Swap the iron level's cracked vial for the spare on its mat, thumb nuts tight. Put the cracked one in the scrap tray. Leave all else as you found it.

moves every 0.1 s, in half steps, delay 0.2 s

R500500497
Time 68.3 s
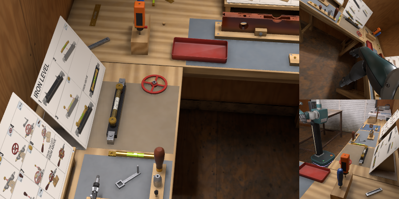C547 R643804516500600499406500533096t515488623i521606624m504606625r487607622l472604602e728801484

hold
Ri501500500r500489501l500498501
R498498499i502500500m501500500r500458494l502476507
Ri502500500m502500500r502437467l506446496
Rm502500500r503451448l507440468
Rl505463455
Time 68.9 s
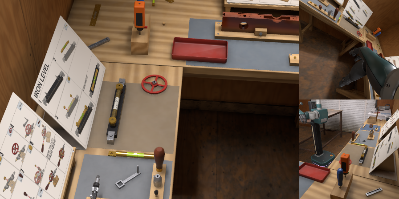C547 R643804516500600499406500533096t515488623i523605624m505606625r487575619l473588608e729801484

Rl501490466
hold
Ri500498501r500501495l500501494
R488494495t500506501i500491501m500494500
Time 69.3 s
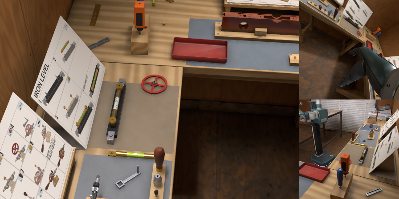C547 R643804516500600499406500533096t515488623i523606624m506606625r490539571l479538564e728801484

R471484494500498500500t500511501i500486501m500488500
R445470490500496500500t500512501i501488500m500488500
R421456488500494500500t500513500i501490500m500488500
R405450485500494500500t500512500i500489500m500488500
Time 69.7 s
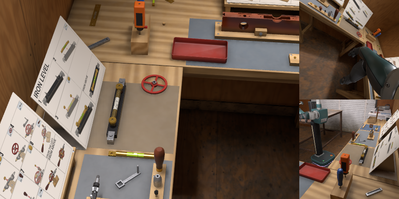C547 R639802516500600499405500532084t515496624i523593626m506597625r490540566l479539560e726801486

R398448484500494500500t500513500i500489500m500488500
R398452481502492501500t500512500i500490500m500488500
R396456477502492501500t500504500i500495500m500495500e323528551
R394464470500492500500t500503500i500497500m500495500
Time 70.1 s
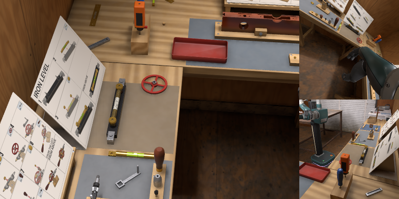C547 R620792513500600499404500528054t515512624i524580626m506582625r490540566l479539560e704802500

R393474462501494498500t500503500
R397488457501494498500t501511499i499493499m500494499r500500499l500501499
R398498453t500501500i500499500m500499500r500499500l500501500
R402510448502496501500t500499500i500501500r500499500e464470493
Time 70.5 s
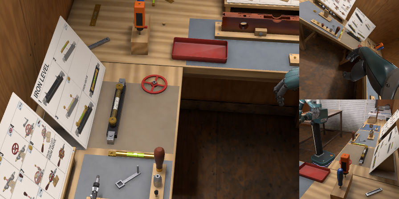C547 R599786507501600499403501523043t515517624i524575626m506576625r490540566l479539560e670805508

R403518444r500500501e485464496
R410522445500498503500r500501500
R406526441
R403530441499496502500
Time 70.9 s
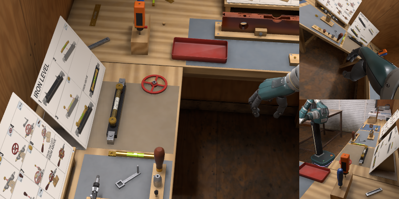C547 R579789497501600500402501521041t515519624i524575625m506575625r490540566l478540560e658800506

R406530441
R409528441
R410528442502498501500
R409528441502496501500
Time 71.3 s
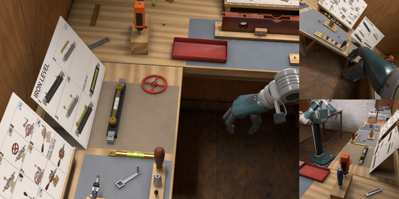C547 R560795486501600499402501519042t515519624i524575625m506575625r490541566l478540560e644800503

R409530441
R407528439
R407528439500498500500
R409526441502496501500
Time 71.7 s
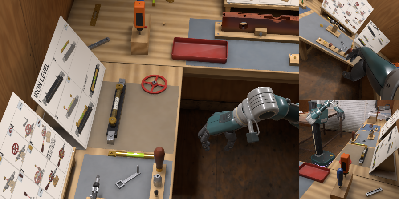C547 R541801474501600500402501517042t515519624i524575625m506575625r490541566l478540560e629801496

R407528442500496503500e436498448
R407528442e436492443
R409528441499498502500
R409526441502496501500
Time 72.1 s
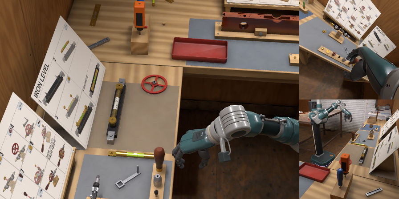C547 R522807463501600500401501515042t515519624i524575625m506575625r490541566l478540560e614801486

R410526442
R424522451
R445516463
R470508480500500503500
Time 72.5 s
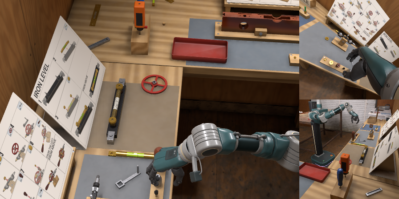C547 R503813451501600500401501513042t515519624i524575625m506575625r490541566l478540560e601799472

R489502491
hold
hold
hold
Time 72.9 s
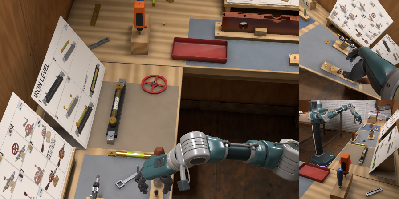C547 R498815448500600500401500513042t515519624i524575625m506575625r490541566l478540560e596798463

hold
hold
R502498494
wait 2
R503498497
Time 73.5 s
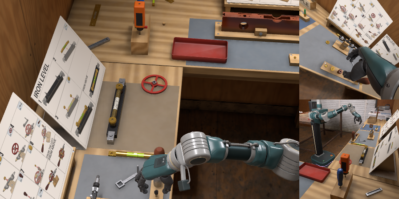C547 R498814448500600500401500513042t515519624i524575625m506575625r490541566l478540560e596798464

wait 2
B502498500
B506494499
B512487498
B518480496
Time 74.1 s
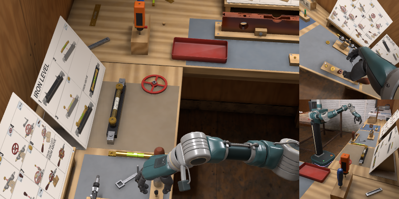C547 R497814448500600500401500513042t515519624i524575625m506575625r490541566l478540560e596798464

B524473495
B530468494
B535462493
B539457492
